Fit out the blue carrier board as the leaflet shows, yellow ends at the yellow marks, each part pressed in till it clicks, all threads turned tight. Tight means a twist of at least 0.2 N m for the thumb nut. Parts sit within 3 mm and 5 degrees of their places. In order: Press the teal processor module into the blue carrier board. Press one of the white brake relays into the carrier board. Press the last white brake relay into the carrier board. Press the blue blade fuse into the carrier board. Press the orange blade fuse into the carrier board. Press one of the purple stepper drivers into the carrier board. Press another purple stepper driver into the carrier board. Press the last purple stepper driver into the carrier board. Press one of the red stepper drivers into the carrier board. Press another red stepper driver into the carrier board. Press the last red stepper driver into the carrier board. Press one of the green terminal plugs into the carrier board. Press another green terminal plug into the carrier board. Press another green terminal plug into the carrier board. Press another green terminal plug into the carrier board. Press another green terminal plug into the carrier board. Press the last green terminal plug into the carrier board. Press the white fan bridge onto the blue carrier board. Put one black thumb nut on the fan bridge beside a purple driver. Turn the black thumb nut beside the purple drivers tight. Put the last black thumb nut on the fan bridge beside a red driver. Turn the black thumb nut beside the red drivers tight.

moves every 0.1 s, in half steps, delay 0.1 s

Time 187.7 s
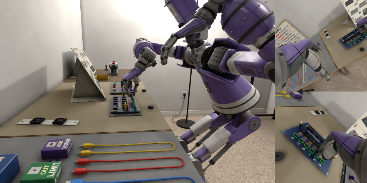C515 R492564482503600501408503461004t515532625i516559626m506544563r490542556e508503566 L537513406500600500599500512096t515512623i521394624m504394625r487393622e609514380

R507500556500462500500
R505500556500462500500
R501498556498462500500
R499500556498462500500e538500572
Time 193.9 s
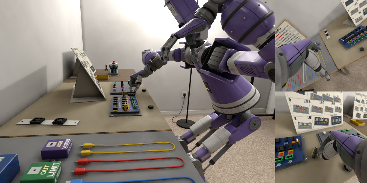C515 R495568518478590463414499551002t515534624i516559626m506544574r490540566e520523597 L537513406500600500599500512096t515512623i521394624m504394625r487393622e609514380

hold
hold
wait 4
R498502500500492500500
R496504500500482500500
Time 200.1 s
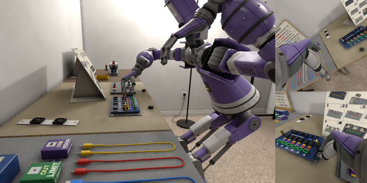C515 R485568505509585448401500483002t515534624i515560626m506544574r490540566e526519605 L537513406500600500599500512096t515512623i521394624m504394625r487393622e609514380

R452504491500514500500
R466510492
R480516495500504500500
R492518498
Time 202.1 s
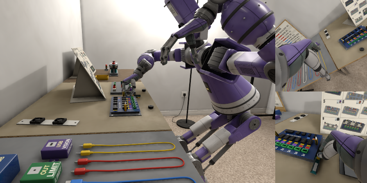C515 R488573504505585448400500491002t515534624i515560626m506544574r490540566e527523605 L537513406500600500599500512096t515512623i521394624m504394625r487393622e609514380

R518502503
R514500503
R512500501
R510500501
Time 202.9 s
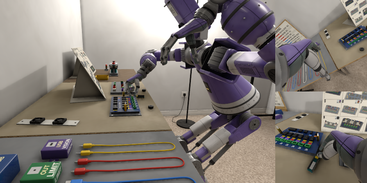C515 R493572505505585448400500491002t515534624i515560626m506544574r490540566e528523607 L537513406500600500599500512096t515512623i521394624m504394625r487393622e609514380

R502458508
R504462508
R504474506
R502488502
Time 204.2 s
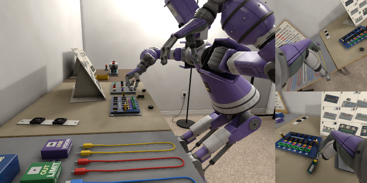C515 R493563507505585448400500491003t515534624i515560626m506544574r490540566e530519609 L537513406500600500599500512096t515512623i521394624m504394625r487393622e609514380

Rt500461500i505535500m498539547
Rt501466498i507532497m500562540
Ri506520497
Rt500488497i504511497m502529503
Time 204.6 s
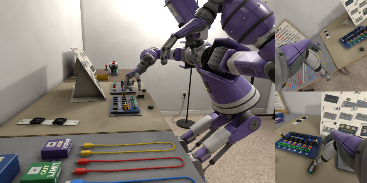C515 R493563507505585448400500491071t515499626i519595627m504576622r490540566e530519609 L537513406500600500599500512096t515512623i521394624m504394625r487393622e609514380

Rm501510499
hold
hold
R504500498504512498500t500506501i501497500m500493500
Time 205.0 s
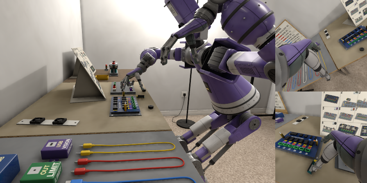C515 R493563507505585448400500491096t515488623i523602625m506606625r490540566e530519609 L537513406500600500599500512096t515512623i521394624m504394625r487393622e609514380

R508500496506524494500t500512502i501491500m500488500e475490477
R510500495508530492500t500512501m500488500
R510500495510534493500t500513500m500488500
R512502495511534491500t500510500i500494499m500488500
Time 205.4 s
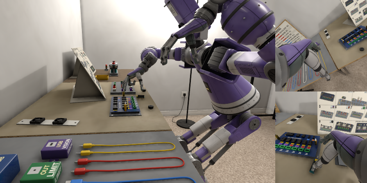C515 R495564506500587451400504509079t515499625i524592626m506594625r490540566e523517602 L537513406500600500599500512096t515512623i521394624m504394625r487393622e609514380

R512502495509534490500t500512500i500490500m500488500
R512500495511534491500t500512500i500489500m500488500
R512500495510534493500i500489500m500495500
R512500495510534493500t500503500i500496500m500495500
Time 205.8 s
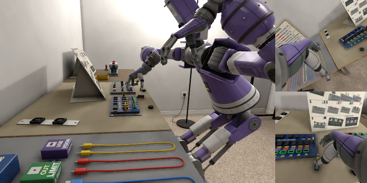C515 R497564506495590457405509531056t515511625i524584626m506582625r490540566e517516594 L537513406500600500599500512096t515512623i521394624m504394625r487393622e609514380

R512500495511534491500t500502500i500496500
R512500493511534491500t500502500m500496500e473476435
R512502493511534491500t500501500m500499500e477464439
R510502495511534491500t500502500i500498500m500499500e483460439
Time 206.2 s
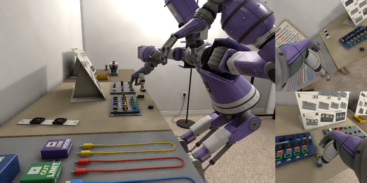C515 R499564505491593466417512554046t515516625i524578626m506577625r490540566e511514581 L537513406500600500599500512096t515512623i521394624m504394625r487393622e609514380

R510502495511534491500t499500500i500499500m500501500e487462443
R510500495509534490500e491464445
R512500495509534490500e493470452
R510500495511534491500e495466450
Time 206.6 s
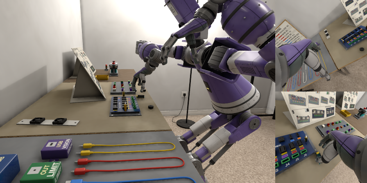C515 R502565504489596475434512574044t515517625i524576626m506576625r490540566e508506569 L537513406500600500599500512096t515512623i521394624m504394625r487393622e610513380

R510500495511532491500e501466450
R510502495509532490500e502468456
R508502494509532490500t501500500e502476462
R506502496509534490500e504476462
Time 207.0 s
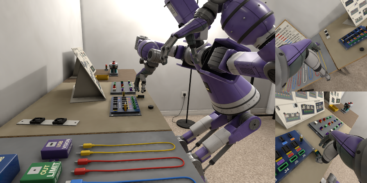C515 R504565503491598484455510589045t514517625i524576626m506577625r490540566e508499559 L537513406500600500599500512096t515512623i521394624m504394625r487393622e609514380

R502504496508532492500e506474462
R500504498508532492500e508474462
R500504498511534491500e508478464
R498502498509532490500
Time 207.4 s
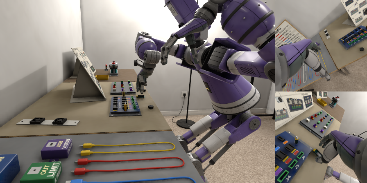C515 R505566503494600492479506598044t515517625i524576626m506577625r490540566e509494551 L537513406500600500599500512096t515512623i521394624m504394625r487393622e609514380

R498502498506528492500
R498502500506524494500
R500504500506518494500
R500502500504510496500
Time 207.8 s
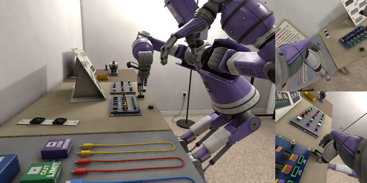C515 R505566503499600499501501600044t515517625i524576626m506577625r490540566e509494546 L537513406500600500599500512096t515512623i521394624m504394625r487393622e609514380

hold
hold
hold
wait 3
R500506500500502500500t500505500i500494500m500495500
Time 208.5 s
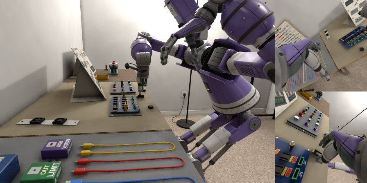C515 R505566503501600501506499600044t515517625i524576626m506577625r490540566e509495545 L537513406500600500599500512096t515512623i521394624m504394625r487393622e609514380

R500514500498504500500
R500522500t500505500m500495500
R500524500500502502500t500504499i500497499
R500520500t500509498i499496499m500496499r500500498
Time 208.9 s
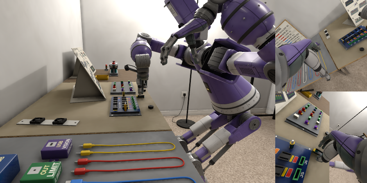C515 R505570503501600500507500600034t515522625i524571626m506572625r490540566e508496545 L537513406500600500599500512096t515512623i521394624m504394625r487393622e609514380

R500512500t500502500i500496500m500497500r500499500
R500506500t499502500i500496500m500495500
R500504500t499501501i500496500m500496500r500500501
R500504500i500495500m500495500
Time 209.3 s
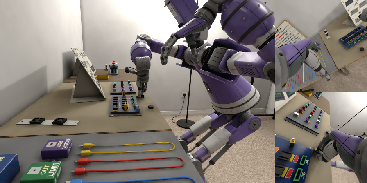C515 R505572503500600500508500600026t515526624i524566625m506567625r490540566e508498545 L537513406500600500599500512096t515512623i521394624m504394625r487393622e609514380

R500504500t500503500m500495500
Rt500504500i500496500m500496500
Rt500504500i500495500m500495500
Rt500504500i500495500m500495500
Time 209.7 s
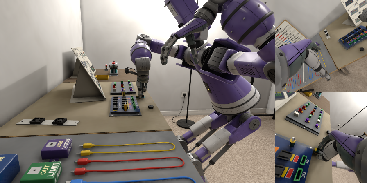C515 R505573503500600500508500600017t515529624i524561625m506562625r490540566e508499544 L537513406500600500599500512096t515512623i521394624m504394625r487393622e609514380

Rt501500500i500499500m501500500
Rt501507498i499498499m500498499r500500499
R502494498t501514496i499495498m500496497r500500497
R502490498500498500500t501518494i499493497m499493496
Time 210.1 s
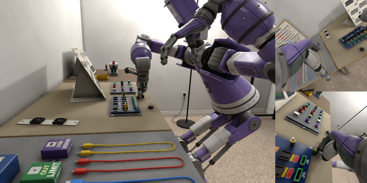C515 R505573503500600500508500600015t515530624i524560626m506561625r490540565e508499544 L537513406500600500599500512096t515512623i521394624m504394625r487393622e609514380

R502490498500484500500i499492497r500500497
R502494496500470500500i498491497m500492497r500500497
R502498494500464500500t502516495
R502500494500462500500r500500497
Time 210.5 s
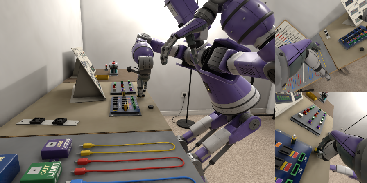C515 R506571502500600500493500600013t515532624i524560625m506561625r490540561e508497544 L537513406500600500599500512096t515512623i521394624m504394625r487393622e609514380

R502500496500462500500r500501497e504486496
R504500496500462500500
R504500496500462500500
R502500496500464500500r500501498
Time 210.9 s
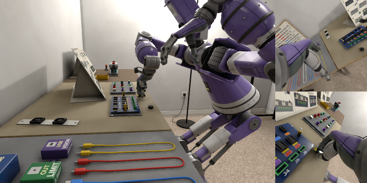C515 R506571501500600500465500594013t515532624i523560625m507560625r490541558e509495544 L537513406500600500599500512096t515512623i521394624m504394625r487393622e609514380

R502500494500464500500
R504500494500464500500
R504500496500462500500i499491497r500501499
R502500496500462500500
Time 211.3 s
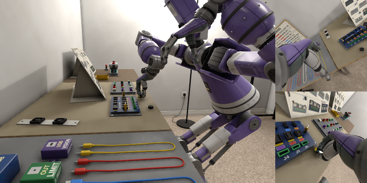C515 R507571500500600500441500581013t515532624i523560625m507560625r490542556e509493545 L537513406500600500599500512096t515512623i521394624m504394625r487393622e609514380

R502500496500464500500
R504500496500464500500
R504500496500462500500
R502500496500462500500
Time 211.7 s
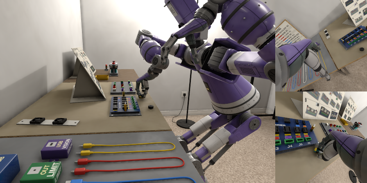C515 R508571499500600500421500562013t515532624i524560625m507560625r490543556e510492548 L537513406500600500599500512096t515512623i521394624m504394625r487393622e609514380

R502500496500462500500
R504500494500462500500e503488518
R504498494500462500500
R502498494500462500500
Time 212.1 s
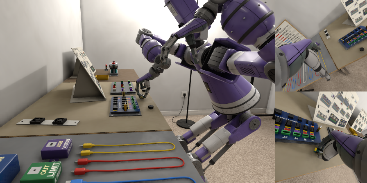C515 R508571498500600500406500534013t515532624i524560625m507560625r490543556e510489552 L537513406500600500599500512096t515512623i521394624m504394625r487393622e609514380

R502500496500462500500
R502500496498464500500
R504500496498464498500
R504500496500464498500
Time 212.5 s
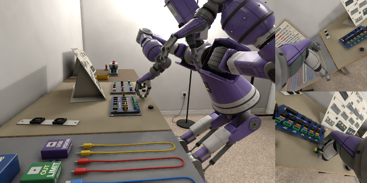C515 R509571497500600500401500510013t515532624i524560625m507560625r490543556e511489557 L537513406500600500599500512096t515512623i521394624m504394625r487393622e609514380

R502500496500470500500
R500500496500476500500
R500500498500486500500
hold
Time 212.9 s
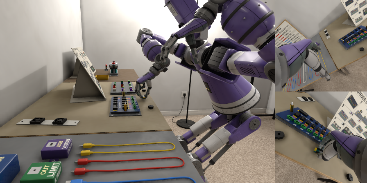C515 R509571496500600500401500489013t515532624i524560625m507560625r490543556e511488562 L537513406500600500599500512096t515512623i521394624m504394625r487393622e609514380

hold
hold
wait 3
R500486500e506484502
R498472498e512472503
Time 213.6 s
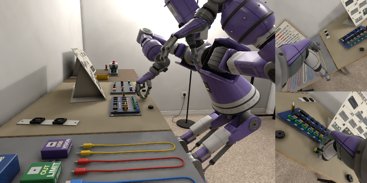C515 R509571496500600500401500489013t515532624i524560625m507560625r490543556e511488563 L537513406500600500599500512096t515512623i521394624m504394625r487393622e609514380

R489462485e512472499
R478462469e507482490
R459474444e498496468
R444492427e491510449
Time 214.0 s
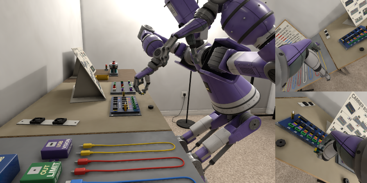C515 R506563492500600500401500489013t515532624i524560625m507560625r490543556e513483562 L537513406500600500599500512096t515512623i521394624m504394625r487393622e609514380

R436500415e481538445
R433502410e481546439
R431504410
R431502408
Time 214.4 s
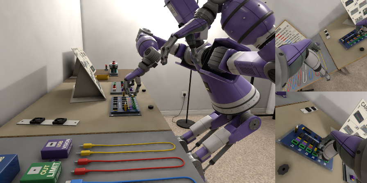C515 R492563474501600501401501489013t515532624i524560625m507560625r490543556e510489550 L537513406500600500599500512096t515512623i521394624m504394625r487393622e609514380

R437502413
R442502423498498502500t503516495m499491496e503534436
R451502435e501546448
R464504454e498546462
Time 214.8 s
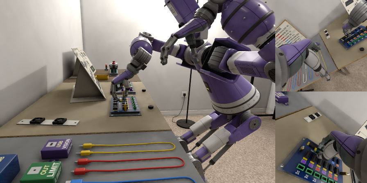C515 R479563456501600501401501488013t516532624i524560625m507560625r490543556e511496534 L537513406500600500599500512096t515512623i521394624m504394625r487393622e609513380

R477510473e499540478
R489512487e498526492
Re498516500
hold
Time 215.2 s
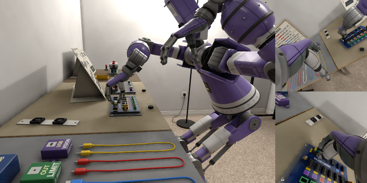C515 R475565451500600500401500488013t516531624i524560625m507560625r490543556e510504529 L537513406500600500599500512096t515512623i521394624m504394625r487393622e609514380

hold
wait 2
Rt501516495m499492497
hold
hold
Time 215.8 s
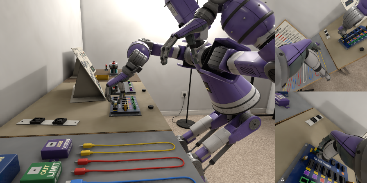C515 R475565451500600500401500488013t516531624i524560625m506560625r490543556e510505529 L537513406500600500599500512096t515512623i521394624m504394625r487393622e609514380

R498504500
R494506500
Re498514502
hold
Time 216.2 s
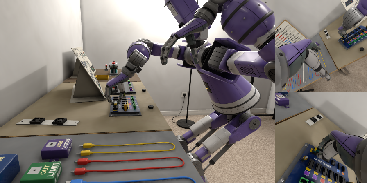C515 R474565451500600500401500488013t516531624i524560625m506560625r490543556e510505529 L537513406500600500599500512096t515512623i521394624m504394625r487393622e609514380

hold
hold
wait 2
Rt500516496
hold
